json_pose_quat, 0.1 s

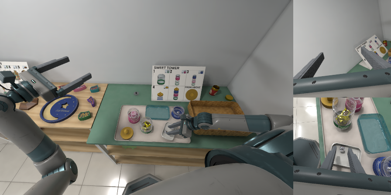R 385 -292 861, 37 44 -82, 77 -64 0, 39. L 623 103 1296, 59 -80 -7, -79 -56 -24, 128. Camera 127 -30 1580, 61 -23 -75, -36 -93 0
{"right": {"position": [0.385, -0.292, 0.861], "rotation": [0.127, -0.864, -0.404, -0.272], "gripper": 0.039}, "left": {"position": [0.623, 0.103, 1.296], "rotation": [0.232, 0.609, -0.407, 0.640], "gripper": 0.128}}

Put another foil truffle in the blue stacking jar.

{"right": {"position": [0.387, -0.290, 0.856]}, "left": {"rotation": [0.232, 0.608, -0.407, 0.640]}}
